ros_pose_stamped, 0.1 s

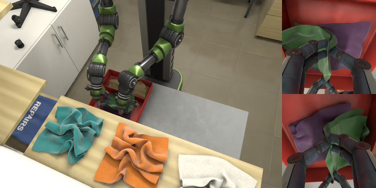R 577 -77 98, -1 11 -99, -100 1 1, 0, tips 0 -7 143, 12 7 145, -12 8 145. L 578 47 99, -1 -10 -99, 100 -1 -1, 0, tips 0 7 143, 12 -9 145, -12 -9 145. Base. Camera 973 399 1183, -42 -24 -88, -38 92 -8
right_pose: {position: {x: 0.5767, y: -0.0772, z: 0.0985}, orientation: {x: -0.704, y: 0.708, z: 0.041, w: 0.034}}
right_gripper: {position: 0.0000}
right_thumb: {thumb_x: 0.0000, thumb_y: -0.0068, thumb_z: 0.1432}
right_index: {index_x: 0.0115, index_y: 0.0074, index_z: 0.1452}
right_middle: {middle_x: -0.0115, middle_y: 0.0084, middle_z: 0.1455}
left_pose: {position: {x: 0.5780, y: 0.0470, z: 0.0985}, orientation: {x: 0.709, y: 0.704, z: -0.039, w: 0.033}}
left_gripper: {position: 0.0000}
left_thumb: {thumb_x: 0.0000, thumb_y: 0.0073, thumb_z: 0.1432}
left_index: {index_x: 0.0115, index_y: -0.0094, index_z: 0.1452}
left_middle: {middle_x: -0.0115, middle_y: -0.0088, middle_z: 0.1453}
base: {forward: 0.0000, left: 0.0000, turn_left: 0.000}

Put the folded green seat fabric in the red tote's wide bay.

right_pose: {position: {x: 0.5915, y: -0.0767, z: 0.0906}, orientation: {x: -0.705, y: 0.708, z: 0.030, w: 0.044}}
right_thumb: {thumb_x: 0.0000, thumb_y: -0.0019, thumb_z: 0.1411}
right_index: {index_x: 0.0115, index_y: 0.0042, index_z: 0.1439}
right_middle: {middle_x: -0.0115, middle_y: 0.0037, middle_z: 0.1435}
left_pose: {position: {x: 0.5923, y: 0.0484, z: 0.0907}, orientation: {x: 0.709, y: 0.703, z: -0.029, w: 0.044}}
left_gripper: {position: 0.0001}
left_thumb: {thumb_x: 0.0000, thumb_y: 0.0031, thumb_z: 0.1415}
left_index: {index_x: 0.0115, index_y: -0.0047, index_z: 0.1433}
left_middle: {middle_x: -0.0115, middle_y: -0.0044, middle_z: 0.1435}
base: {forward: 0.0000, left: 0.0001, turn_left: 0.000}
